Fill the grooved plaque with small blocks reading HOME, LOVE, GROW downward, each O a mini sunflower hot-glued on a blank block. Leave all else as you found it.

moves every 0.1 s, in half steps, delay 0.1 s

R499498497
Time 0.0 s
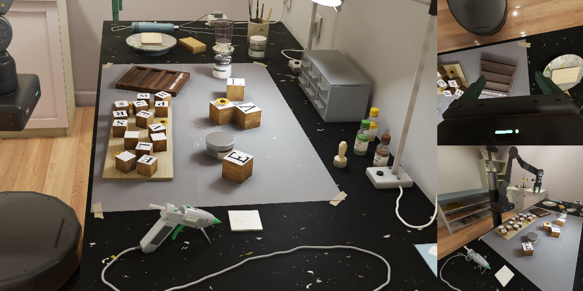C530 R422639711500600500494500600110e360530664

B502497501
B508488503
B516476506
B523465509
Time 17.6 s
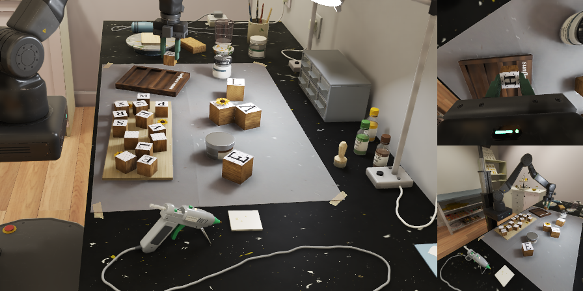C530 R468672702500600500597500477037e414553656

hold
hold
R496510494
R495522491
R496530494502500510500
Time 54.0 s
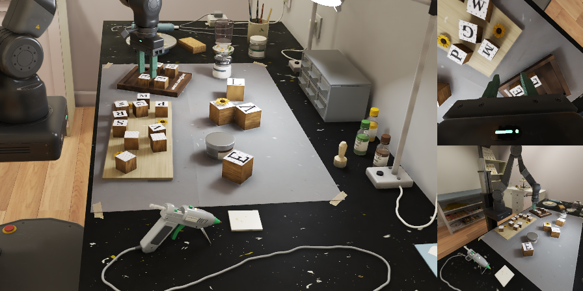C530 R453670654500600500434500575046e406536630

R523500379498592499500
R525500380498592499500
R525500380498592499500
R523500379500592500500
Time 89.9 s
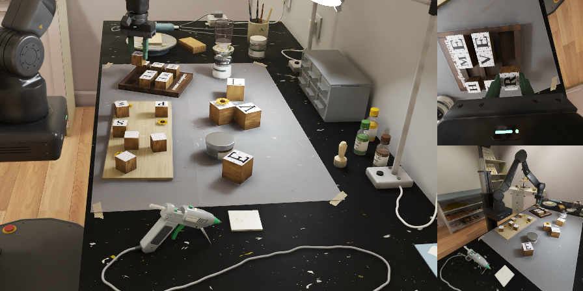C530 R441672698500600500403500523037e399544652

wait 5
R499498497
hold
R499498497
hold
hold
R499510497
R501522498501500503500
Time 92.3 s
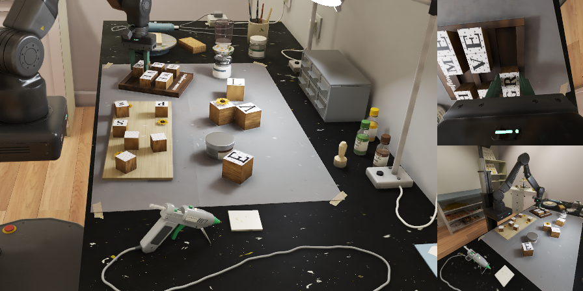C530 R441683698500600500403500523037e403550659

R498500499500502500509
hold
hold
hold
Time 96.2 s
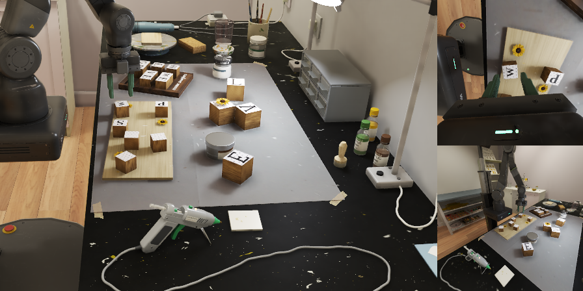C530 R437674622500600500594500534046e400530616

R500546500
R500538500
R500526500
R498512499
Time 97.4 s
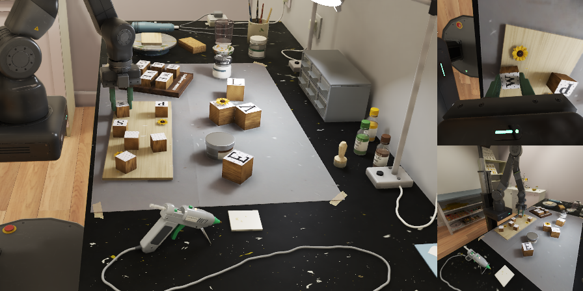C530 R437684622500600500594500533037e412537625

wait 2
R498486499500500500490
R498470499
R499452497
R500438500500498500500
R499430506500492500500
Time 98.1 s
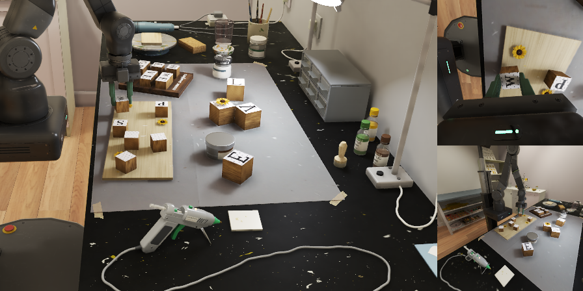C530 R437678622500600500594500533037e405533620

R499434517500478500500
R498458539500450500500
R499482561500422500500
R501496577499402502500
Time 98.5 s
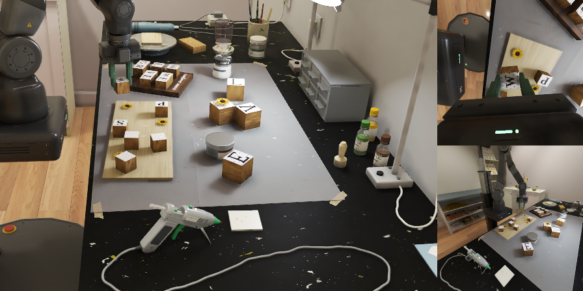C530 R437665627501600500586500551037e391527612

R499500585500392500500
R499500587502390501500
R499500587502388501500
R499500585502388501500
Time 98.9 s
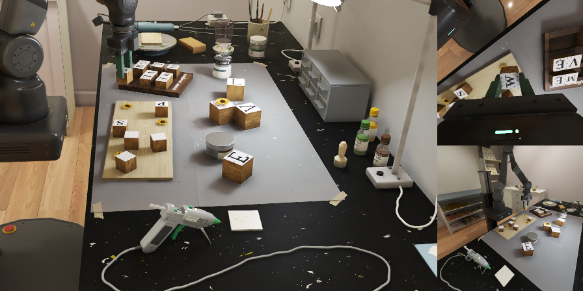C530 R437665645500600500525500597037e392529620

R499500585500388500500
R499498587500388500500
R499500587502390501500
R498502578502396501500
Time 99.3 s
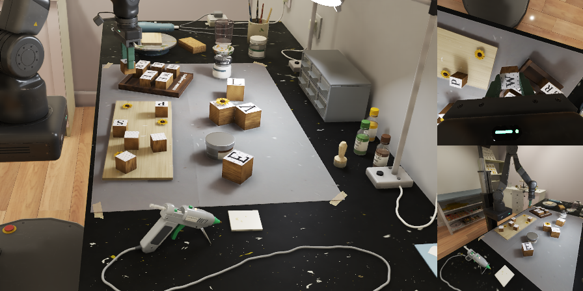C530 R437665664500600499444501583037e394532629

R500506570500408500500
R499520548500436500500
R499534526502464501500
R500532509502484501500
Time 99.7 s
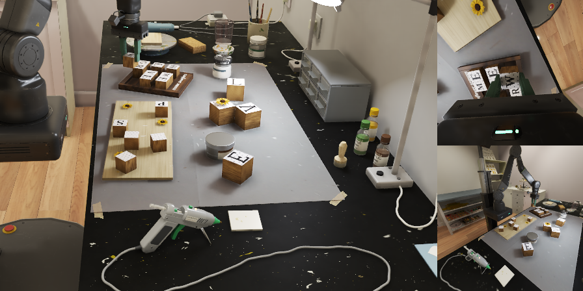C530 R437667679500600499405500531037e395536639

R500520500
R499508497
hold
R499500497
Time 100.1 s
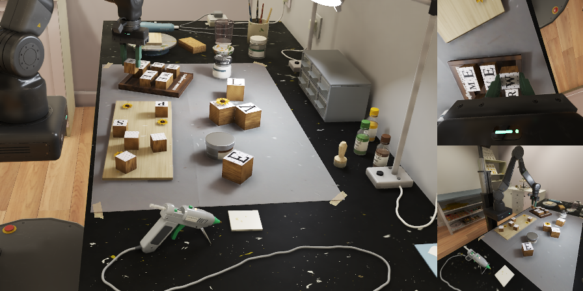C530 R437672680500600500403500524037e397539643

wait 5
R499498497
hold
hold
R499510497
R499522497
R501530498502500510500
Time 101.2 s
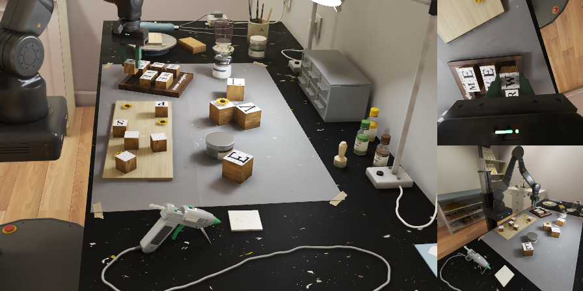C530 R437673680500600500403500524037e398539644

R501532498504500519500
R502526496507500518500
R502518496505500513500
R503510497
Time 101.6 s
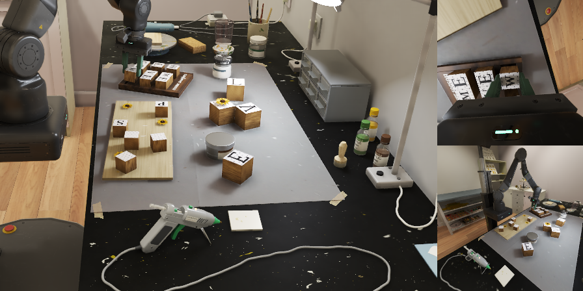C530 R437680680489599503403489524037e404543647

R505504498498500499500
R501504494496500485500
R494508493494500473500
R493508495496500479500
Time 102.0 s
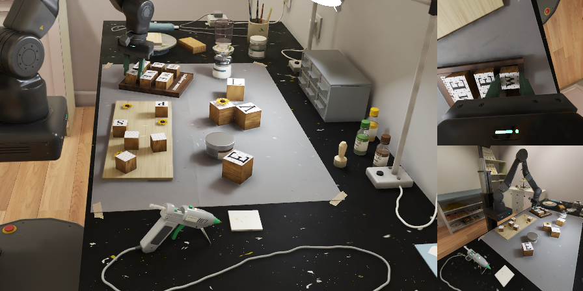C530 R438682679491600502403491524037e405544649

R495506496
R498504495
R498502495499500502510
R497502497499500502509
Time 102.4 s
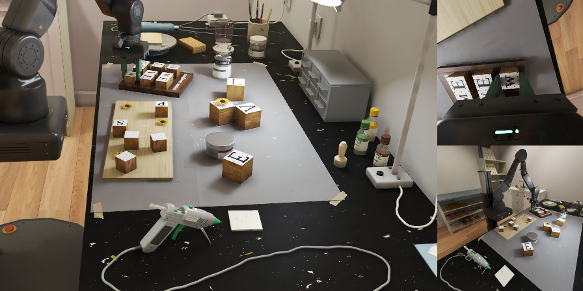C530 R437684679500600501403500524037e402544650

hold
hold
R499498497
hold
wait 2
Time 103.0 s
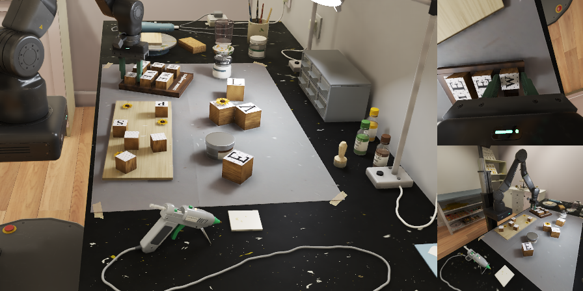C530 R437684679500600500403500524046e402544650

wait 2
R499476497
R499452497
R500434489
R504428476498500499520
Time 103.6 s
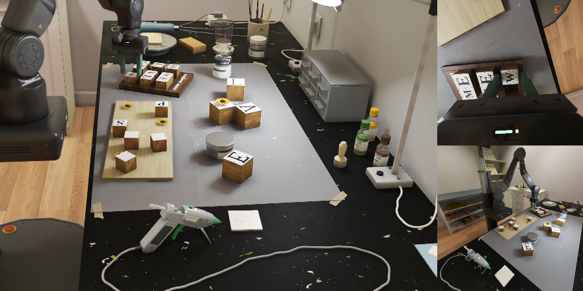C530 R437677678500600500403500524046e400541647

R514440449492496494500
R520462426484490491500
R524484406481488489500
R527496394479488488500
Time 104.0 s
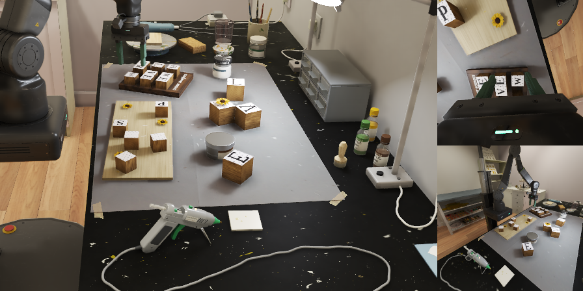C530 R440666666504600493402506519066e395535635

R530500388478488490500
R530500388476486494500
R528500388476486494500
R528500388476488494500
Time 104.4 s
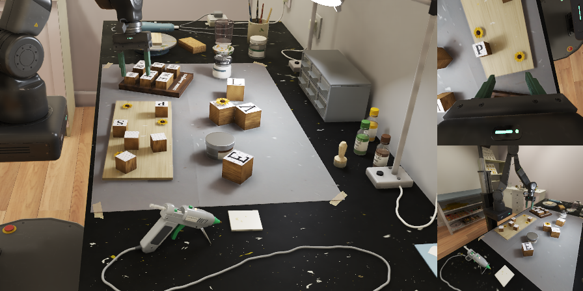C530 R446666642512597477401514507066e397533629

R528500388477488498500
R528498388476488500500
R528498388475488502500
R527498389475488502500
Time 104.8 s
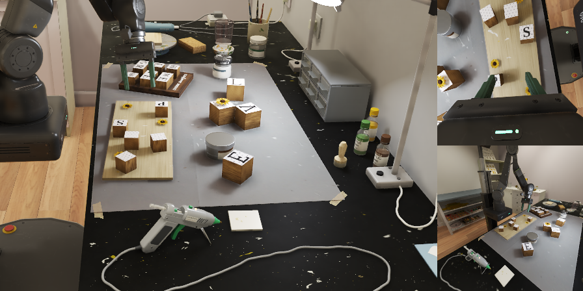C530 R452666618515591462401515496066e402533624

R525500389474488504500
R525500389475488507500
R527498389475488507500
R525498389474488508500
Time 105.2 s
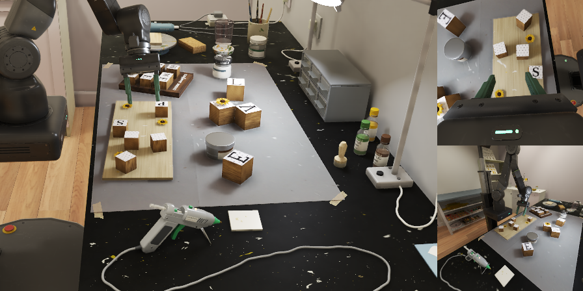C530 R458666594515584448402509485066e410534618

R525498389475488511500
R527498389477488512500
R524498391476490514500
R524498391476490514500
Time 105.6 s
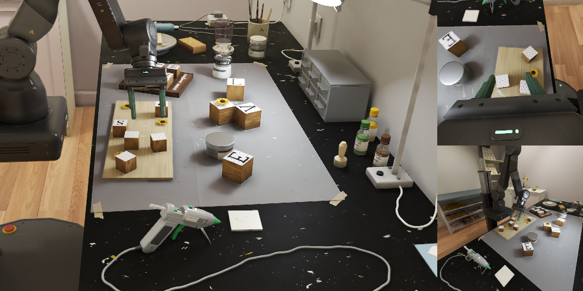C530 R463665570513575435403496476066e420537608

R526498391476490515500
R524498391477490516500
R526498391478490519500
R524496391480490520500
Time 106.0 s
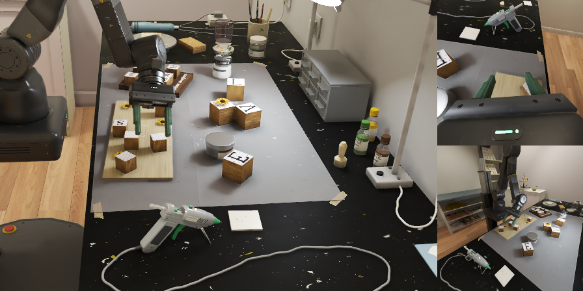C530 R469665546510565424406480471066e430542596

R524498391480490520500
R524498391481490522500
R525498393481492522500
R525498393481492522500
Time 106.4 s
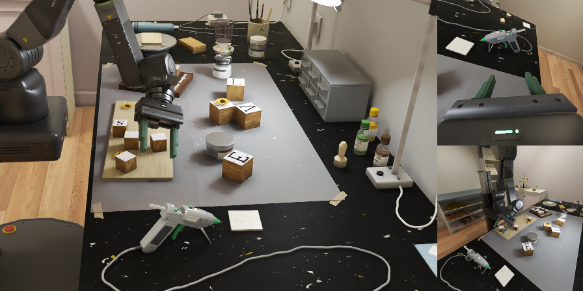C530 R474665523505555417414461469066e437548581

R524498392483490523500
R523498394484492526500
R522506400486492527500
R520516410487492525500
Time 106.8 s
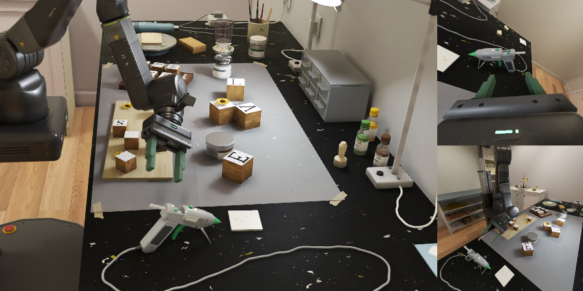C530 R480665500501545411424442470066e441556567

R514534430491494516500
R508548451
R504546471
R500538485
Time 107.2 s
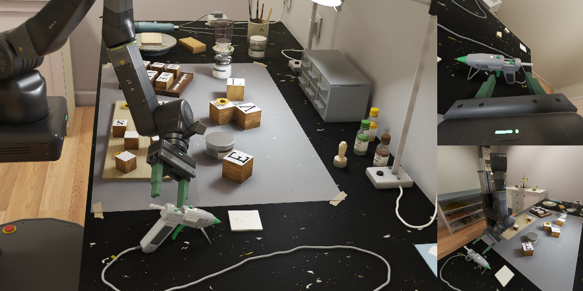C530 R482673485500541409432433471066e446566555

R498524495
R498510499
hold
R499500502
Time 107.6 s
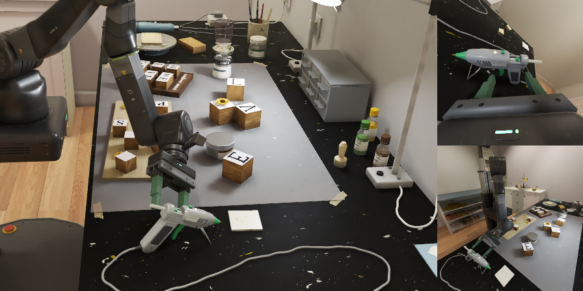C530 R482677484500541409431433470066e448571552

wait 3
R497498501
hold
R497498503
hold
hold
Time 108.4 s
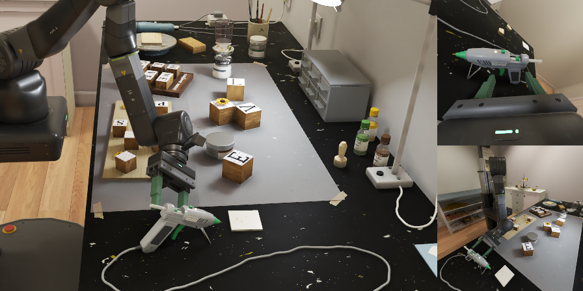C530 R482678484500541409432433470066e448571552

hold
hold
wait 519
R496504489500502500500
R495510476
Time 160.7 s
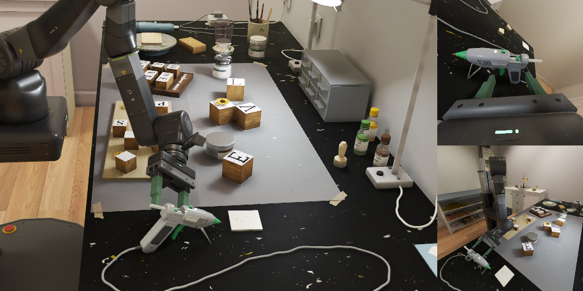C530 R482678484500541409431433470066e448571552

R497514468
R499512469
R499510473
R497508477
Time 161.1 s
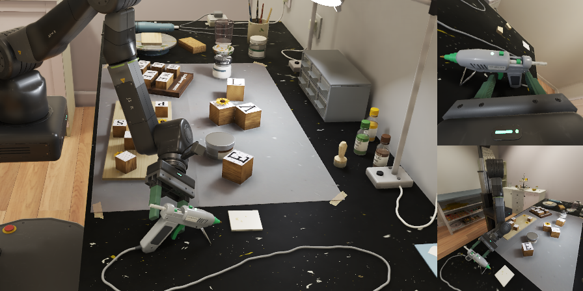C530 R482681478499541409431433471066e448574547

R498504486
hold
hold
R497498503500500500496
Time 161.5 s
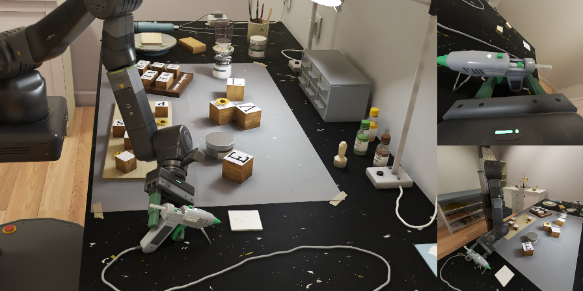C530 R482682474499541409431433471066e448576545

hold
hold
hold
R499498502498500499496
hold
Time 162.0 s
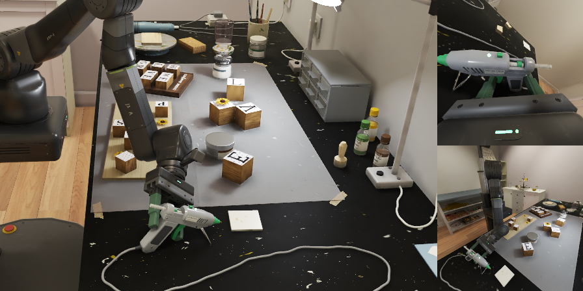C530 R482682475499541409431433471059e448576545

R499496502500500500496
hold
R497498501500500500496
hold
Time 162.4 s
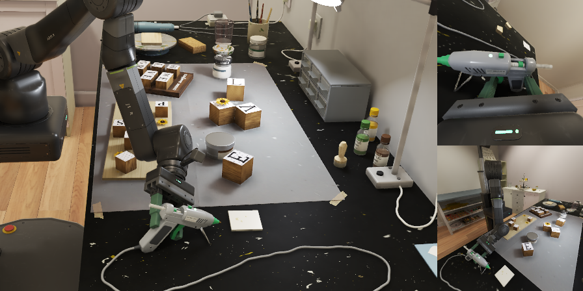C530 R482682475499541409431433471056e448576545

R497498501500500500496
hold
R499498502500502500496
hold
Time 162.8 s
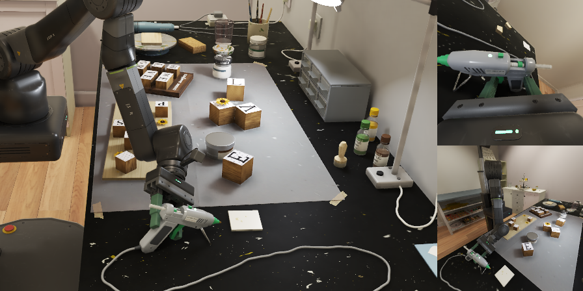C530 R482682475499541409432433471055e448576545

hold
R497474501
R497446501
R499416502
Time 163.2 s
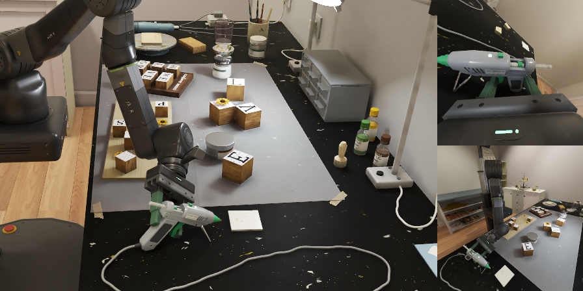C530 R482679474498541409431433472054e447575545

R497400507
R488408532495498507500
R476432559490496517500
R470456583485494524500
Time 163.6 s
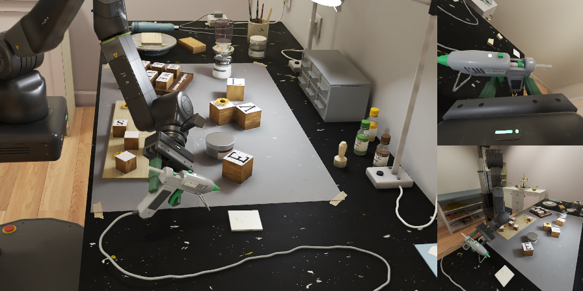C530 R480660479498539408434430472054e440561553

R463468598484492526500
R461474603483494528500
R460474605485494528500
R462474606485494528500
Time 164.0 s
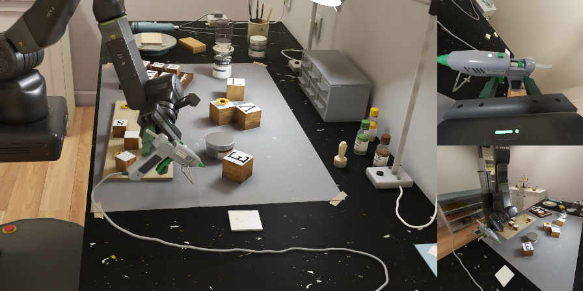C530 R473654500496528404451416477054e440555565

R462472606483494528500
R462474606483494529500
R461474607483494529500
R461474607483494528500
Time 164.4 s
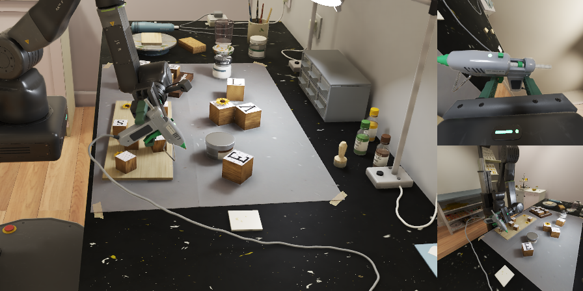C530 R465648523497516401472405486054e442552581

R462478606485494528500
R463486598486494527500
R467496588488496521500
R472506577493498512500
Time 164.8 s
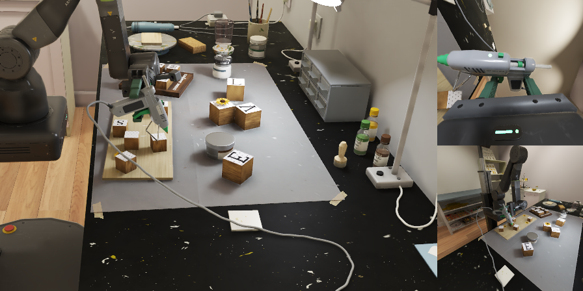C530 R457644545500505400492400495054e443552601

R476514568
R480518555
R485516539
R490510522
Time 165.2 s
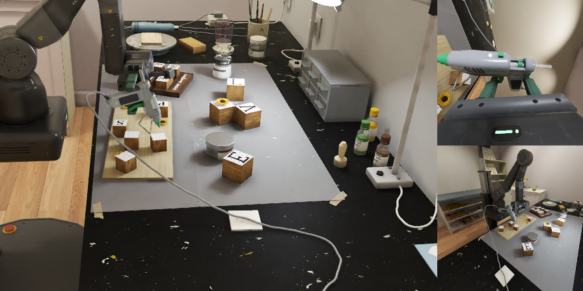C530 R453647559501503400496400497054e443555618

R493506510
hold
R497500501
hold
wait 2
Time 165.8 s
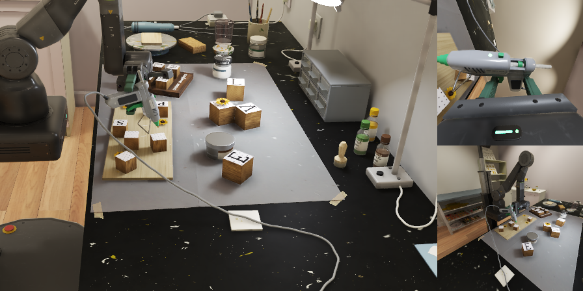C530 R452649561501503400496400497054e444557623

hold
hold
R499498497
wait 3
R495512496501500498500
R494524493
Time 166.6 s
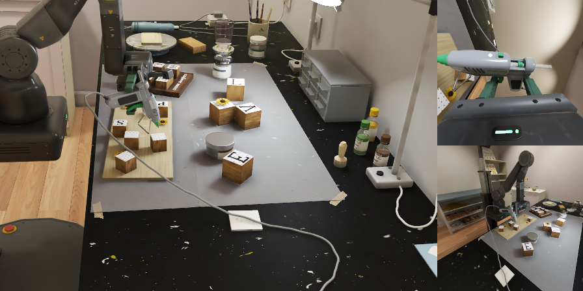C530 R452649561501503400496400497054e444557622

R495520496501498498500
R496508498
R496500498503500499500
hold
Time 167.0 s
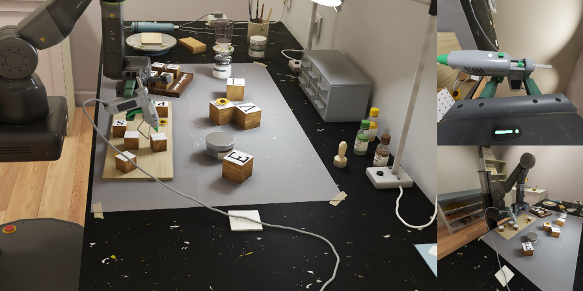C530 R452652560502504400495400496054e447560623

hold
R498500499
hold
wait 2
R498498499498500499490
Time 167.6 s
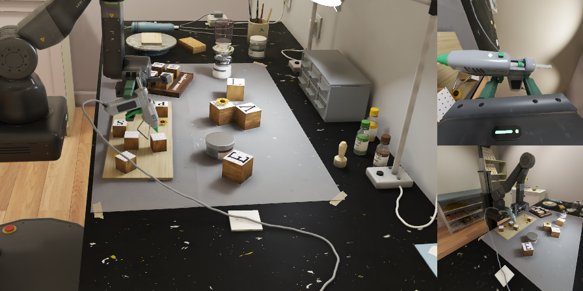C530 R452653560501505400495400495054e447560622

hold
hold
R497498501500500500490
R497498501500500500490
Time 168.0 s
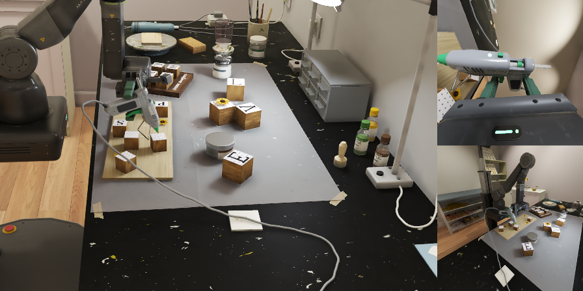C530 R452653560501504400495400496052e447560622

R498498499500500500490
hold
hold
hold
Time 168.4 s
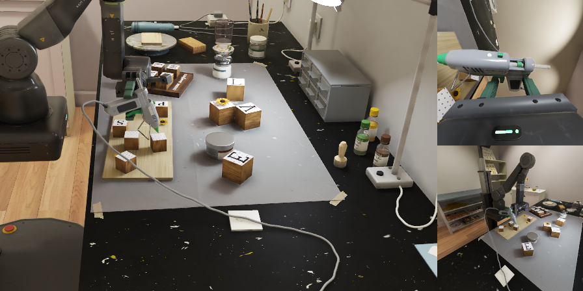C530 R452653560501504400495400496051e447560622

hold
hold
hold
hold
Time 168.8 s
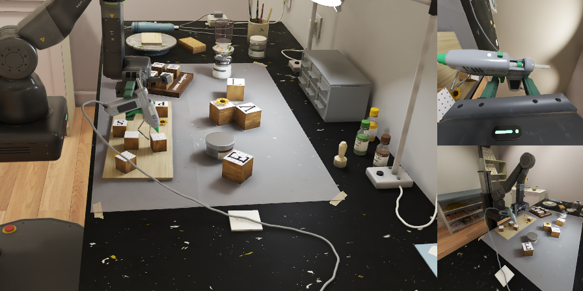C530 R452653560501504400495400496050e447560622

hold
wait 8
R498498499500500500507
hold
hold
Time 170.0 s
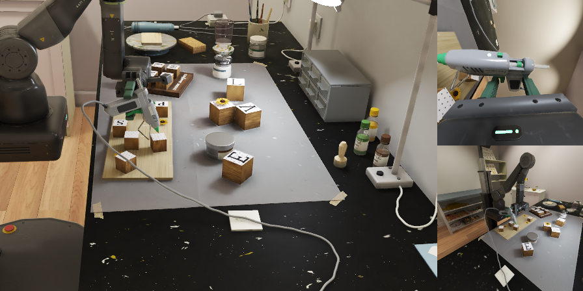C530 R452652560501504400495400496050e447560622

hold
hold
R497500501501500498507
hold
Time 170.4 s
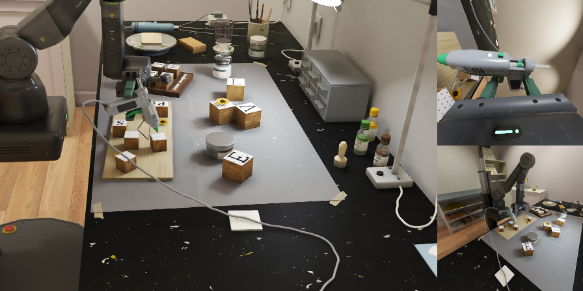C530 R452653560501504400495400496054e447560622

R496498498500500500507
hold
R498498499
hold
R498498499498500499490
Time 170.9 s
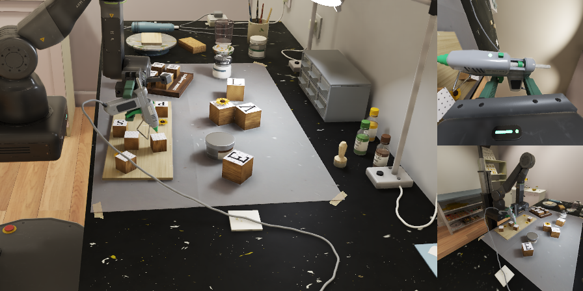C530 R451653560502505400495400495054e447560622

hold
hold
hold
hold
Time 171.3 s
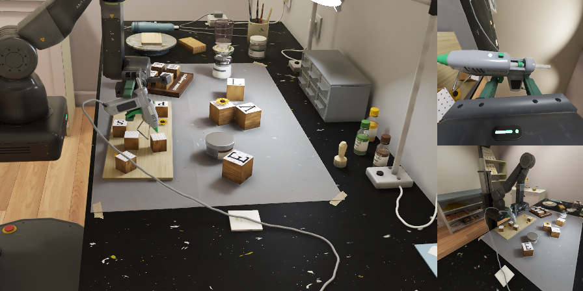C530 R451653560502504400495400496054e447560622

R497500501500500500490
R497500501500500500490
R498498499500500500490
hold
